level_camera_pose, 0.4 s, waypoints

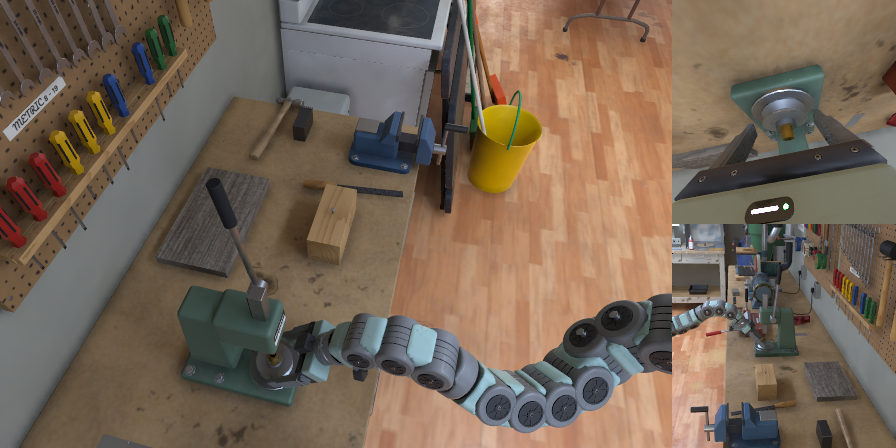R -108 980 386, -66 73 16, -24 0 -97, 96. Base. Camera 1057, 1 79 61, 100 -1 0
R473745346434573516476500403096 B500500500

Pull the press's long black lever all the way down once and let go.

R488728346427567513480497402096
